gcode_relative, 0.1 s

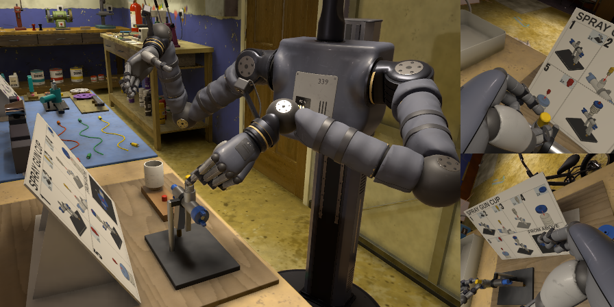R 404 -336 1114, 35 87 -34, 81 -46 -36, 96, tips 15 -12 123, 21 106 124, 4 106 125, -13 107 122, -28 104 102. L 572 -15 977, 34 -69 -63, -90 -43 -2, 8, tips 17 -31 125, 16 -63 126, 6 -46 63, -10 -43 56, -22 -42 51. Base. Camera 1115 513 1311, -73 -59 -35, -63 78 1

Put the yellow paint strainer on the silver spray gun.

T2 G91 G1 X-1.8 Y5.0 Z5.6 A0.0 B0.0 C0.0 S21.6
T2 M100 (thumb) -1.1 4.3 0.0
T2 M100 (index) -1.0 -5.2 0.0
T2 M100 (middle) 0.0 1.0 1.0
T2 M100 (ring) 0.0 2.0 1.0
T2 M100 (little) 0.0 0.0 2.0
